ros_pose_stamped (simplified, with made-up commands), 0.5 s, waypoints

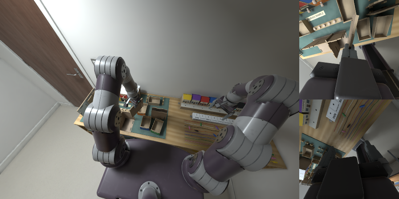R 432 -369 365, -1 0 -100, -73 -69 0, 94. L 419 216 289, 4 2 -100, -46 -89 -3, 5. Base. Camera 15 14 966, 58 12 -81, 20 -98 0
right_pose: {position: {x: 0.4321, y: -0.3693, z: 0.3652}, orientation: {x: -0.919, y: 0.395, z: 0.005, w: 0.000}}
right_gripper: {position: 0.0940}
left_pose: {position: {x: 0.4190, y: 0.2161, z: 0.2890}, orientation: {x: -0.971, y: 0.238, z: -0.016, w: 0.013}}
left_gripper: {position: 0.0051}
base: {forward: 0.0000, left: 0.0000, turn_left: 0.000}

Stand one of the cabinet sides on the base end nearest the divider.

right_pose: {position: {x: 0.4322, y: -0.3694, z: 0.3651}, orientation: {x: -0.919, y: 0.395, z: 0.005, w: 0.000}}
left_pose: {position: {x: 0.3458, y: 0.2693, z: 0.2970}, orientation: {x: -1.000, y: 0.003, z: -0.002, w: 0.004}}
left_gripper: {position: 0.0004}
base: {forward: 0.0000, left: 0.0001, turn_left: 0.000}
